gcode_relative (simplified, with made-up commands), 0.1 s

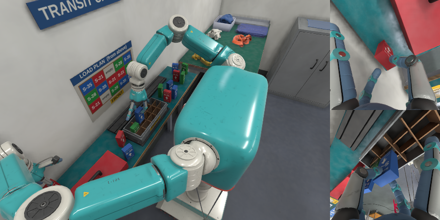R 389 40 149, 1 18 -98, -100 1 -1, 19, tips 0 -16 124, 88 0 115, 0 17 124, -87 0 116. L 521 495 105, 1 -1 -100, -97 -23 -1, 27, tips 0 20 123, 94 0 111, 0 -20 123, -93 0 112. Base. Camera -2 472 744, 33 -60 -73, -88 -47 -2

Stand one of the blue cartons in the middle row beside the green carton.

T1 G91 G1 X0.0 Y-0.3 Z-3.0 A-0.2 B0.7 C0.0 S4.7
T2 G91 G1 X0.0 Y0.0 Z0.0 A0.0 B0.0 C0.0 S26.8
